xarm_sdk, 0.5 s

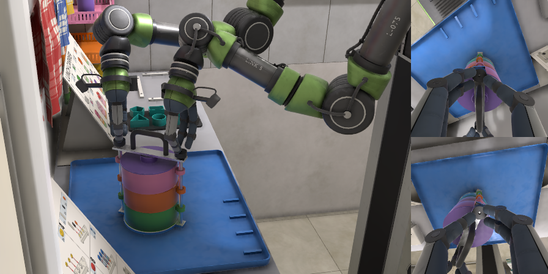R 633 -2 220, 0 -1 -100, -4 -100 1, 12, tips 0 -15 145, 12 14 147, -12 14 147. L 504 74 220, 0 -2 -100, 59 81 -1, 12, tips 0 15 145, 12 -14 147, -12 -15 147. Base. Camera 660 1103 761, -18 -87 -45, -98 19 2
right.set_servo_cartesian([632.9, -1.9, 219.7, 179.4, 0.0, -2.4])
right.set_gripper_position(78)
right.move_thumb(0.0, -14.7, 145.4)
right.move_index(11.5, 14.3, 146.7)
right.move_middle(-11.5, 13.8, 146.6)
left.set_servo_cartesian([504.4, 74.4, 220.1, -179.2, 0.4, 143.8])
left.set_gripper_position(82)
left.move_thumb(0.0, 15.0, 145.0)
left.move_index(11.5, -14.0, 147.0)
left.move_middle(-11.5, -14.5, 146.8)
base.move(0.0, 0.0, 0.0)

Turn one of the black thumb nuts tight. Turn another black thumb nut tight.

right.set_servo_cartesian([633.9, -1.0, 210.7, 180.4, 0.1, -22.3])
right.set_gripper_position(77)
right.move_thumb(0.0, -14.6, 145.4)
right.move_index(11.5, 13.7, 146.9)
right.move_middle(-11.5, 14.4, 146.8)
left.set_servo_cartesian([505.0, 73.7, 210.8, -179.8, 0.3, 123.8])
left.set_gripper_position(80)
left.move_thumb(0.0, 15.2, 145.1)
left.move_index(11.5, -13.8, 147.0)
left.move_middle(-11.5, -14.5, 146.3)
